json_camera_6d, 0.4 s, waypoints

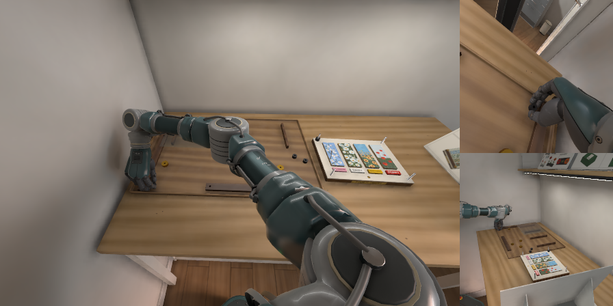R -276 106 645, 1 69 73, -4 72 -69, 12, tips 15 31 125, 24 58 126, 7 58 125, -10 40 66, -21 39 60. Base. Head -38 46. Camera 560, 0 -69 -72
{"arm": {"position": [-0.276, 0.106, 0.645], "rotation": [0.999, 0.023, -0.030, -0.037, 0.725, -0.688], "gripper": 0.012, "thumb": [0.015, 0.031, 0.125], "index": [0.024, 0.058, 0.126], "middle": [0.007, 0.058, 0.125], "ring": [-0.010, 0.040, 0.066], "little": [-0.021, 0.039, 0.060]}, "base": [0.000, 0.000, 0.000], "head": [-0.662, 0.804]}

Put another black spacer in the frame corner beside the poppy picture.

{"arm": {"position": [-0.275, 0.090, 0.627], "rotation": [0.999, 0.022, -0.031, -0.037, 0.723, -0.690], "gripper": 0.000, "thumb": [0.016, 0.045, 0.121], "index": [0.023, 0.053, 0.124], "middle": [0.006, 0.054, 0.124], "ring": [-0.010, 0.040, 0.063], "little": [-0.021, 0.039, 0.057]}, "base": [0.000, -0.001, -0.001], "head": [-0.661, 0.804]}
